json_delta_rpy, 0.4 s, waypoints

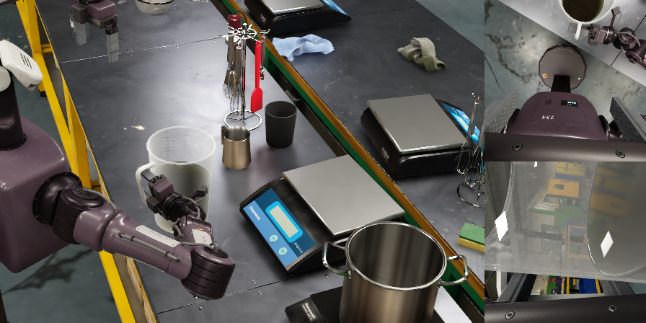R 407 -21 187, 12 99 -1, 21 -3 -98, 67. L 312 -6 607, 0 0 -100, 0 -100 0, 110. Camera -568 -1338 1429, 58 57 -59, 71 -71 2

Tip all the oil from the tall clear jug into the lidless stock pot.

{"right": {"position": {"x": 20.0, "y": -50.2, "z": 72.6}, "rotation": {"roll": -0.5, "pitch": -6.2, "yaw": -10.8}, "grip": 0.64}, "left": {"position": {"x": -4.0, "y": 1.2, "z": 0.6}, "rotation": {"roll": -0.1, "pitch": -0.2, "yaw": 0.0}}}
